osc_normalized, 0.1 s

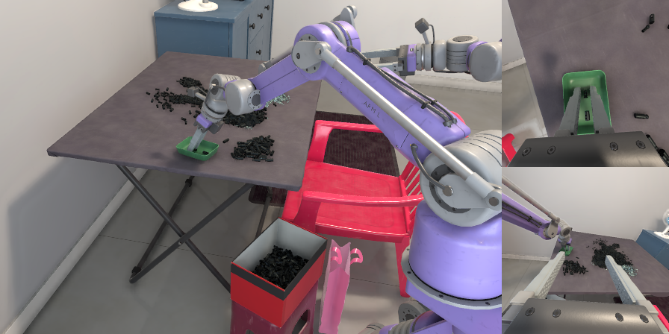R 455 -111 967, 78 58 -24, 61 -79 11, 80. L 735 233 679, 41 23 -88, 48 -88 0, 17. Camera -298 734 1328, 70 -48 -53, -55 -83 3

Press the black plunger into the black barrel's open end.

[0.000, 0.000, 0.000, 0.000, 0.000, 0.000, -1.00, 0.000, 0.000, 0.003, 0.000, 0.000, 0.000, 0.81]
